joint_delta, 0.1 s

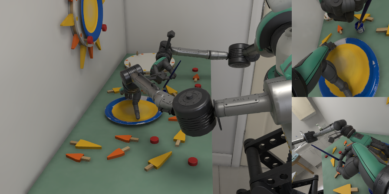R joints 39 50 -23 89 129 -83 -6, 453 -171 127, -62 69 -37, 72 69 9, 0, tips 18 38 106, 19 53 108, 7 45 62, -10 43 56, -22 42 51. L joints 84 5 -79 60 84 -54 -22, 584 -131 11, -1 0 -100, -33 95 0, 96, tips 15 36 106, 21 -130 107, 4 -130 108, -13 -131 105, -31 -125 83. Torso joints 191. Base. Camera 331 878 603, 18 -87 -46, -98 -19 -3

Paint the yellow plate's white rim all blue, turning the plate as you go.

R481493529449565482520500t502520489i507476472r500500500l500500500 L508518475550424525663500t500500500i500500500m500500500r500500500l500500500 B500500500
